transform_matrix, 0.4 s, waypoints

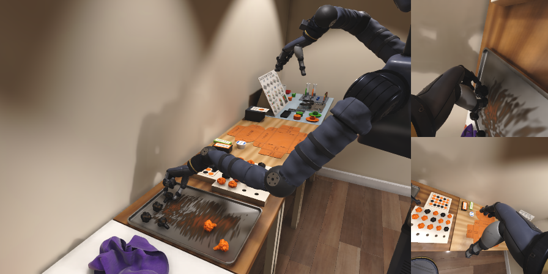R 439 34 476, 0 0 -100, 100 0 0, 96, tips 15 -12 123, 21 106 124, 4 106 125, -13 107 122, -28 104 102. L 604 506 27, -11 63 -77, -98 -17 0, 22, tips 15 -21 125, 15 -72 126, 6 -44 74, -10 -40 66, -21 -39 59. Base. Camera -187 1017 673, 69 -60 -40, -66 -75 1
right matrix: 0.000 1.000 0.000 0.439 1.000 0.000 0.000 0.034 0.000 0.000 -1.000 0.476; gripper: 0.096; thumb: 0.015 -0.012 0.123; index: 0.021 0.106 0.124; middle: 0.004 0.106 0.125; ring: -0.013 0.107 0.122; little: -0.028 0.104 0.102
left matrix: 0.132 -0.985 -0.114 0.604 -0.758 -0.175 0.629 0.506 -0.639 0.003 -0.769 0.027; gripper: 0.022; thumb: 0.015 -0.021 0.125; index: 0.015 -0.072 0.126; middle: 0.006 -0.044 0.074; ring: -0.010 -0.040 0.066; little: -0.021 -0.039 0.059
base: 0.000 0.000 0.000

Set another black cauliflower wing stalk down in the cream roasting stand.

right matrix: 0.000 1.000 0.000 0.440 1.000 0.000 0.000 0.034 0.000 0.000 -1.000 0.476
left matrix: 0.132 -0.985 -0.115 0.603 -0.758 -0.175 0.628 0.505 -0.639 0.004 -0.769 0.032; gripper: 0.005; thumb: 0.016 -0.031 0.122; index: 0.016 -0.062 0.123; middle: 0.006 -0.044 0.069; ring: -0.010 -0.040 0.061; little: -0.021 -0.039 0.056
